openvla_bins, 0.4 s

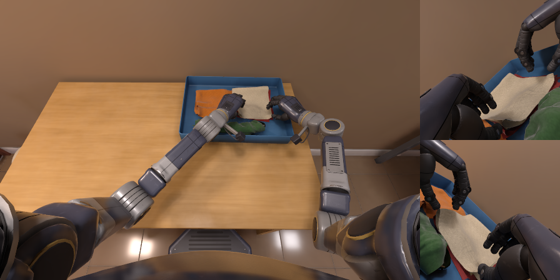R 256 -119 769, -31 -1 95, -45 -88 -16, 24, tips 14 27 124, 21 66 125, 4 66 125, -13 67 122, -27 69 109. L 117 -126 769, 31 0 95, -45 88 15, 23, tips 15 -27 124, 21 -66 125, 4 -66 125, -13 -67 121, -28 -69 109. Base. Head 0 60. Camera 1521, 0 -50 -87

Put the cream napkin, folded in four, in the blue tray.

133 125 101 125 131 130 82 128 126 128 128 130 128 128 131 128 128 130 128 128 130 128 121 126 103 126 125 126 81 128 130 128 128 125 128 128 126 128 128 126 128 128 126 128 128 128 128 128 128
